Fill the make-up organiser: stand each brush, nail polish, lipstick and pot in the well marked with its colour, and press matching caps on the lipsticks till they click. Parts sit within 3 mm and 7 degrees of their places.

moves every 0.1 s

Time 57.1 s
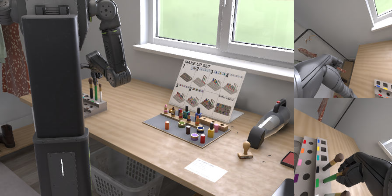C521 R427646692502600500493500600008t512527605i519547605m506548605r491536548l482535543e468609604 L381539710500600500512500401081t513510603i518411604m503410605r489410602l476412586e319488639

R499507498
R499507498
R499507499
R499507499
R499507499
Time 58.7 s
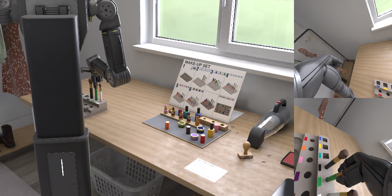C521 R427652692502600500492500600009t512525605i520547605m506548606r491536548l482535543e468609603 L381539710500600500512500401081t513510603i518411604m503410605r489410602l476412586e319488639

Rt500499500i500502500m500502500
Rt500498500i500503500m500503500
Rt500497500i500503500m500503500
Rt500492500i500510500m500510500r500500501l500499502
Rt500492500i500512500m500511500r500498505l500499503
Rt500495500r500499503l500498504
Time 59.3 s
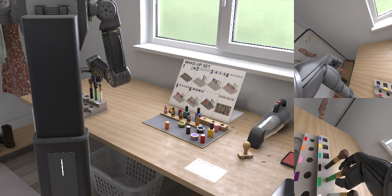C521 R427652693502600500492500600026t512518605i520557605m506558606r491535549l482534545e468609603 L381539710500600500512500401081t513510603i518411604m503410605r489410602l476412586e319488639

Rr500497504l500500503
Rr500499503l500500501
Rm499501500l500500501
Rl500500501
Rr500500502
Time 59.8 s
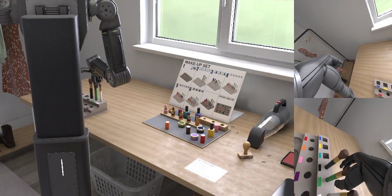C521 R427652692502600500492500600033t512517605i520562605m505562606r491534554l481534548e468609603 L381539710500600500512500401081t513510603i518411604m503410605r489410602l476412586e319488639

R498494498l501500501
R498485497
R498473498
R499464498l500499501
R505463496
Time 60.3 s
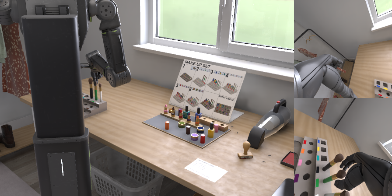C521 R427644692502600500492500600033t512517605i520562605m505563606r491533556l482533549e468609604 L381539710500600500512500401081t513510603i518411604m503410605r489410602l476412586e319488639

R515469492
R530478485500502500500
R543486478500504500500
R554491472500506500500
R561495468500507500500
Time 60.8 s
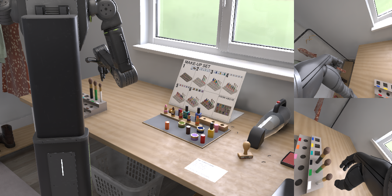C521 R441636686501600500496500600033t512517605i520562605m505563606r491533556l482533550e477607598 L381539710500600500512500401081t513510603i518411604m503410605r489410602l476412586e319488639

R564499466500508500500
R565502464500509499500
R565506463499510499500
R565508462500511499500
R565510462500511500500
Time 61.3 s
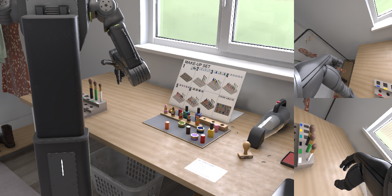C521 R466637673501600500509500600033t512517605i520562605m505563606r491533556l482533550e491599579 L381539710500600500512500401081t513510603i518411604m503410605r489410602l476412586e319488639

R565511461500512499500
R565513461500512499500
R564514461500513499500
R564515460500513499500e516470472
R563515459500513500500
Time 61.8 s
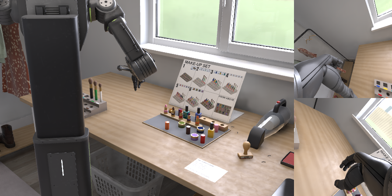C521 R492642658501600499525500597033t512517605i520562605m505563606r491533556l482533550e497586561 L381539710500600500512500401081t513510603i518411604m503410605r489410602l476412586e319488639

R563516459500513500500
R562516459500513500500
R562516458500513499500
R562516458500513499500
R561516458500513499500
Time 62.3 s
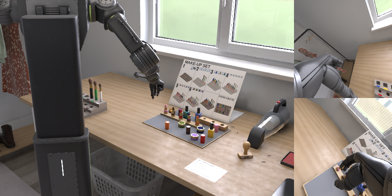C521 R516648643500600499541501591033t512517605i520562605m505563606r491533556l482533550e498575551 L381539710500600500512500401081t513510603i518411604m503410605r489410602l476412586e319488639

R561517458501512499500
R561516458501512499500
R561516457500512499500
R561514457500511500500
R561514456500511500500
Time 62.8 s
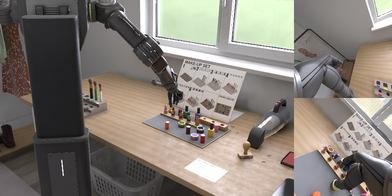C521 R540654627499600500554501584033t512517605i520562605m505563606r491533556l482533550e502568548 L381539710500600500512500401081t513510603i518411604m503410605r489410602l476412586e319488639

R561513456500510499500
R560512456500509499500e530485523
R556510459500508499500e527491524
R549507464500506499500e522496524
R544505468500505499500e512508520
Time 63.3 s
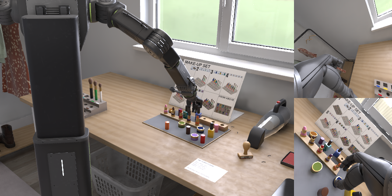C521 R560658613499600500562501578033t512517605i520562605m505563606r491533556l482533550e511561552 L382539710500600500512500401081t513510603i518411604m503410605r489410602l476412586e318488639

R543504470500504498500e496527515
R545504468
R544505467
R539505468
R529505475501500501500
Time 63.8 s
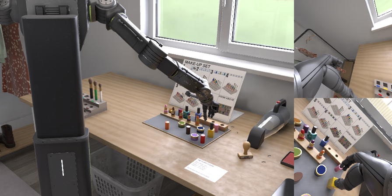C521 R580659600500600500565500576033t512517605i520562605m505563606r491533556l482533550e507572557 L381539710500600500512500401081t513510603i518411604m503410605r489410602l476412586e318488639

R516504484
hold
hold
hold
hold
